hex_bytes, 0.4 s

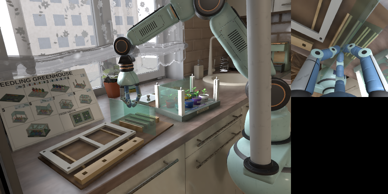R -86 273 826, 1 100 0, 63 0 77, 5, tips 0 -6 146, 10 7 146, -10 7 147. Base. Camera 397, -2 28 96, 100 7 0

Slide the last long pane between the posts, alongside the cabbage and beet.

7FE80A648800800800FFF80075186184786784C7AD873848800800800
